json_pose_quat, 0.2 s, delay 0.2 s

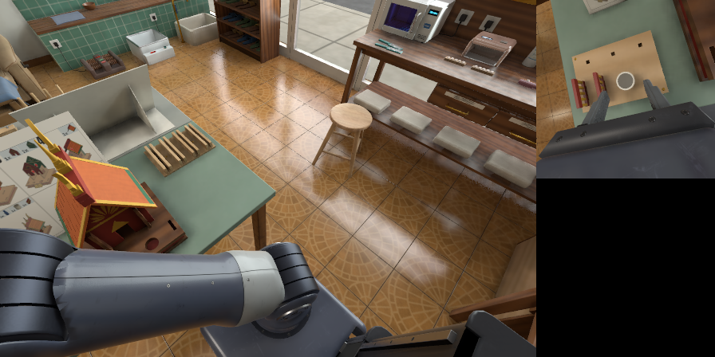R 395 480 102, 53 -1 -85, -1 -100 1, 64. Base. Camera -6 103 684, 43 -43 -79, -70 -71 0
{"arm": {"position": [0.395, 0.480, 0.102], "rotation": [0.005, 0.961, -0.005, 0.275], "gripper": 0.064}, "base": [0.000, 0.000, 0.000]}

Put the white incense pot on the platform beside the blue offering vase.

{"arm": {"position": [0.398, 0.480, 0.096], "rotation": [0.003, 0.961, -0.005, 0.276]}}
